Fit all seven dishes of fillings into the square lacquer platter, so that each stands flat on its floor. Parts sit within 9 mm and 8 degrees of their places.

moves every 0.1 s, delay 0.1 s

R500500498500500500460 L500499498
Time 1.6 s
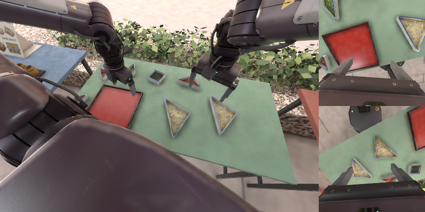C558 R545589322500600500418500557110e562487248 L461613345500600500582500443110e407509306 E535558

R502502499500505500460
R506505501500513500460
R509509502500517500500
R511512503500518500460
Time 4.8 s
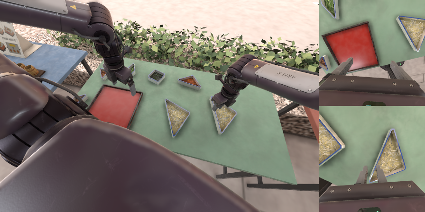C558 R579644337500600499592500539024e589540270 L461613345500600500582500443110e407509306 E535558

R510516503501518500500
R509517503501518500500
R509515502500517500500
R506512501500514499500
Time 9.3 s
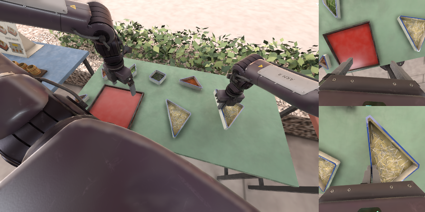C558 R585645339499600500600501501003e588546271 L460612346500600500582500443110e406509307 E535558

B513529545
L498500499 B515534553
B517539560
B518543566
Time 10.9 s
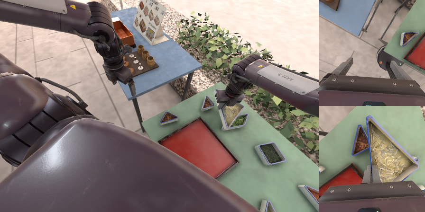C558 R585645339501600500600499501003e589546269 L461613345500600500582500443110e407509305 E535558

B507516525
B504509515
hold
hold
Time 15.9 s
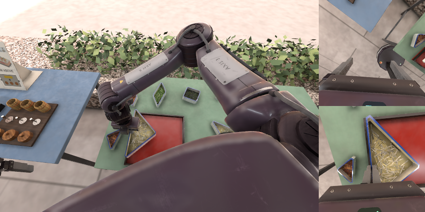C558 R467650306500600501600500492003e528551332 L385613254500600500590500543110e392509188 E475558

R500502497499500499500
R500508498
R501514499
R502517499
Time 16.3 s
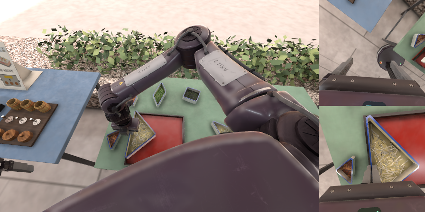C558 R466653305501600500600499492003e527552332 L385613254500600500590500543110e392509188 E475558

R502516499
R502513500
R502509500
hold
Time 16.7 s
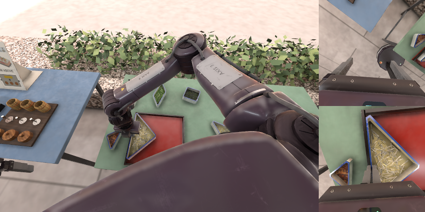C558 R466660305501600500600499492003e526556331 L385613254500600500590500543110e392509188 E475558

R501500499
hold
hold
R502500500500500500511
hold
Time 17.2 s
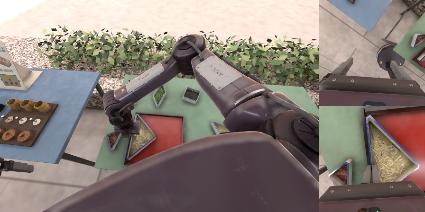C558 R466661305501600500600499492003e526557331 L385613254500600500590500543110e392509188 E475558

hold
hold
hold
R501499499
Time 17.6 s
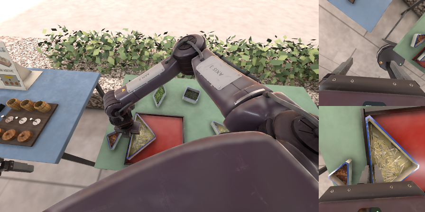C558 R466661305501600500600499492014e526557331 L385613254500600500590500543110e392509188 E475558

R501497499
R501486499
R501474501
R499470507500497500500
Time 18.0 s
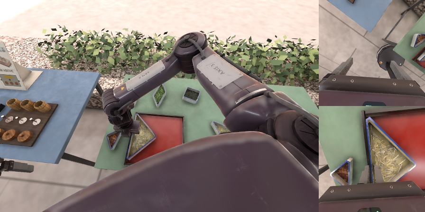C558 R467657305501600500600499492014e526556331 L385613254500600500590500543110e392509188 E475558

R497473515500493500510
R495484527500490500500
R493495536500489500500e500489500
R492500543500488500500e498491500
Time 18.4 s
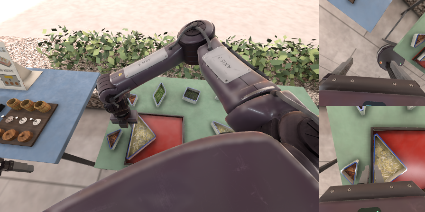C558 R464647314501600500600499503014e528549333 L385613254500600500590500543110e392509188 E475558

R491499547500487501500e497492499
R491500549500487501500
R491500549501487500500
R491499548501487500500
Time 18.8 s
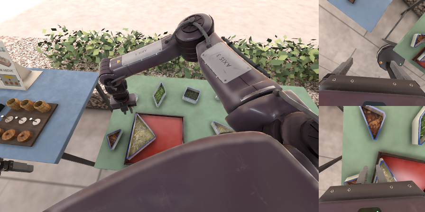C558 R460647335501600500597500523024e527545332 L385613254500600500590500543110e392509188 E475558

R491500548500488501500
R492507545500488501500
R493514539500488500500
R495515531501489500500
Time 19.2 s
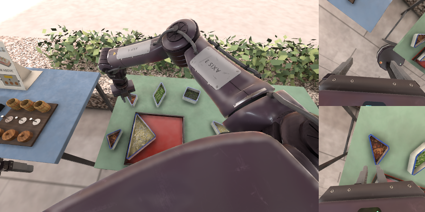C558 R455650356500600499591500541024e518547328 L385613253500600500590500543110e392509187 E475558

R496512521501491501500
R499507511501494501500
hold
hold
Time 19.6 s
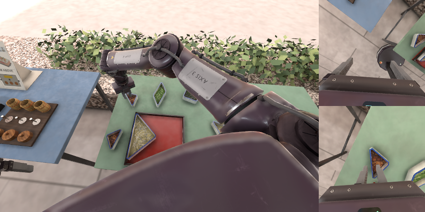C558 R454654364500600500586500551024e510553323 L385613253500600500590500543110e392509187 E475558

hold
R501510499
R501520499e491522492
R502521499e490525490
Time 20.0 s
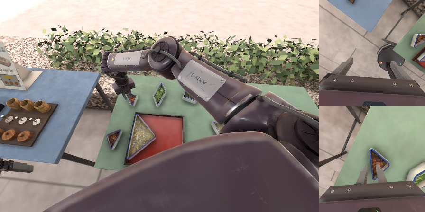C558 R454657364500600500586500551024e510555323 L385613253500600500590500543110e392509188 E475558

R502515499e492518492
R502508499e495509495
Re497503498
R501499499500500500500
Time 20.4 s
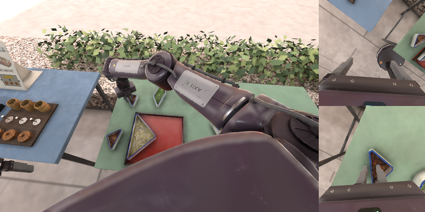C558 R454663364500600500586500551024e507563320 L385613253500600500590500543110e392509188 E475558

R501500499500500500476
hold
hold
hold
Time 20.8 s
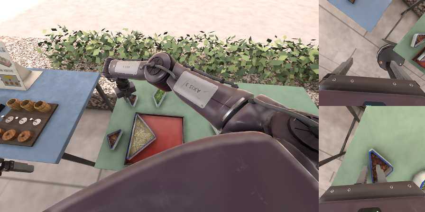C558 R454664364500600500586500551024e507563319 L385613253500600500590500543110e392509188 E475558

hold
hold
hold
hold
R502486499
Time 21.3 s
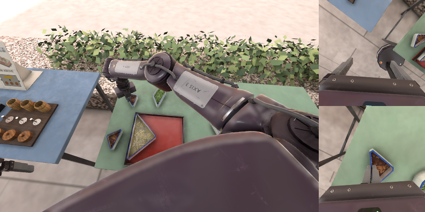C558 R454664364500600500586500551003e507563319 L385613253500600500590500543110e392509188 E475558

R502474499500501500500
R504467498500505500500
R505467496500510500500
R507471495500514500500
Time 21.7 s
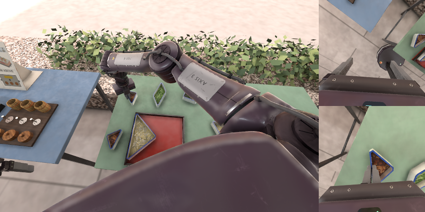C558 R454655363500600500588500548003e511556323 L385613253500600500590500543110e392509187 E475558

R509479493500517500500
R510489492499518500500
R511496491499518500500
R512500491500518500500e515498507
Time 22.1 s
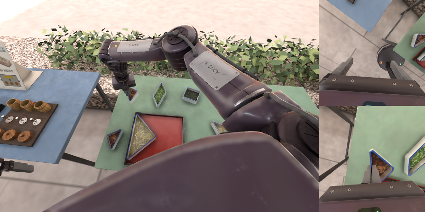C558 R456646361500600501596500529003e519550329 L385613253500600500590500543110e392509188 E475558

R512499491500519500500
R511498491500519500500
R511499491500518500500
R512500491500518499500e510497503
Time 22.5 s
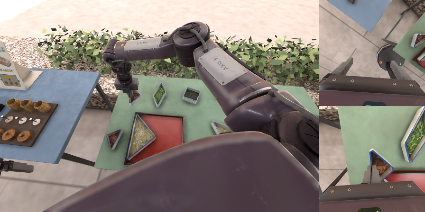C558 R461645357500600500600500497003e526550332 L385613253500600500590500543110e392509187 E475558

R511500491499518499500e510495503
R511499491500518500500e512500503 Le500501501
R512498491500519500500e513502504
R511499491500519500500e510495503 Le496496503
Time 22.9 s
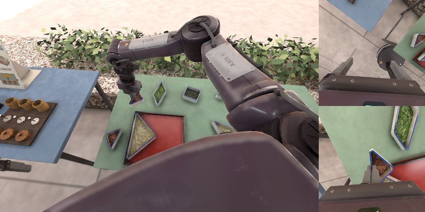C558 R466643353500600500595500469003e532548334 L385611253500600500590500543110e393508187 E475558

R511502491500518500500e509497503
R511499491500518500500e511499503
R511498491500518500500
R512499491500518500500
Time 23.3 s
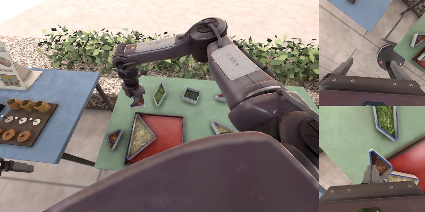C558 R470645350500600500582500443003e537548335 L385613253500600500590500543110e392509187 E475558

R512499491499519500500e510496502
R511499491499519500500e508493501
R511499491500518500500
R511500491500518500500
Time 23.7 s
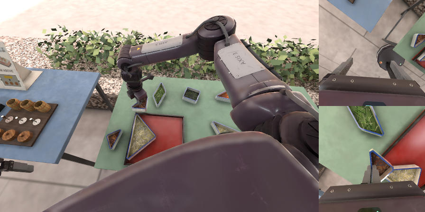C558 R475645346500600500563500422003e542548336 L385613253500600500590500543110e392509188 E475558

R511500491500518500500
R511499492500518500500e508496501 Le500500501
R511499491500519499500e506493501
R511499491500519500500e510498501
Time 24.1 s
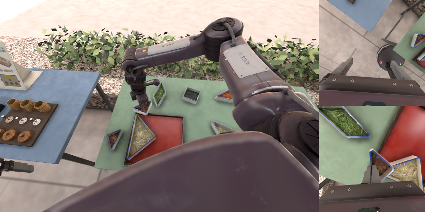C558 R479645343500600500539500408003e547548336 L385613253500600500590500543110e391509188 E475558

R511500491500518500500
R510502492499518500500
R509506493499518500500
R508510495500516500500
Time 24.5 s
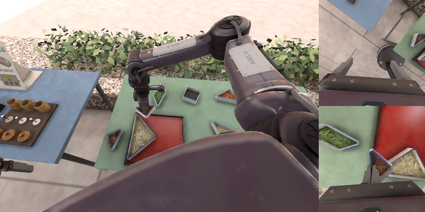C558 R483646339500600500511500401003e551548336 L385613253500600500590500543110e392508188 E475558

R505511495500513500500
R503507497500507500500
hold
hold
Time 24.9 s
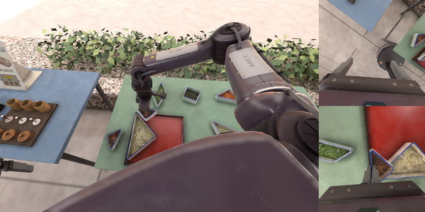C558 R485650337500600499492499400003e553552336 L385613254500600500590500543110e392509188 E475558

R501499499500500500500
hold
R501500499
R501507499
R501514499
R501518499
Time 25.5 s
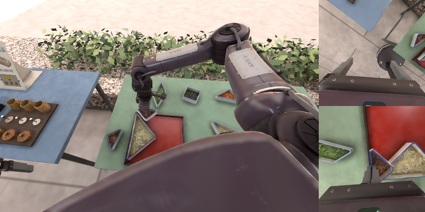C558 R486651337500600500492500400003e553553336 L385613254500600500590500543110e392509188 E475558

R501519500
R501516499
R501511499
R501505499
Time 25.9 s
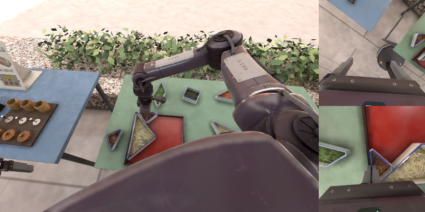C558 R486659337500600499492499400003e551557336 L385613253500600500590500543110e392509188 E475558

R501501500
hold
hold
R501500499500501500511
hold
